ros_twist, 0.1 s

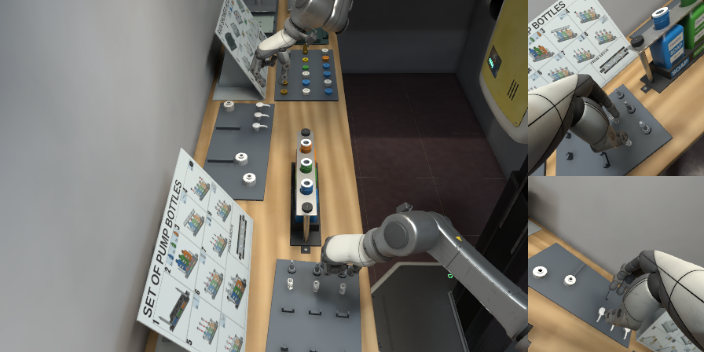R 601 -302 1082, 0 0 -100, 100 0 0, 33, tips 15 26 134, 26 75 135, 7 75 135, -11 44 71. L 435 222 931, -2 -8 -100, -97 23 0, 15, tips 15 -28 134, 16 -72 135, 7 -47 80, -11 -43 71. Base. Camera 550 769 1760, 6 -71 -70, -100 -4 -4

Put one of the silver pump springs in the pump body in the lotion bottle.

right_twist: {linear: {x: 0.000, y: 0.000, z: 0.000}, angular: {x: 0.00, y: 0.00, z: 0.00}}
right_gripper: {position: 0.033}
right_thumb: {thumb_x: 0.000, thumb_y: 0.000, thumb_z: 0.000}
right_index: {index_x: 0.000, index_y: 0.000, index_z: 0.000}
right_middle: {middle_x: 0.000, middle_y: 0.000, middle_z: 0.000}
right_ring: {ring_x: 0.000, ring_y: 0.000, ring_z: 0.000}
left_twist: {linear: {x: -0.015, y: 0.045, z: -0.049}, angular: {x: 0.23, y: -0.06, z: -0.07}}
left_gripper: {position: 0.015}
left_thumb: {thumb_x: 0.000, thumb_y: 0.000, thumb_z: 0.000}
left_index: {index_x: 0.000, index_y: 0.000, index_z: 0.000}
left_middle: {middle_x: 0.000, middle_y: 0.000, middle_z: 0.000}
left_ring: {ring_x: 0.000, ring_y: 0.000, ring_z: 0.000}
cmd_vel: {linear: {x: 0.000, y: 0.000}, angular: {z: 0.00}}
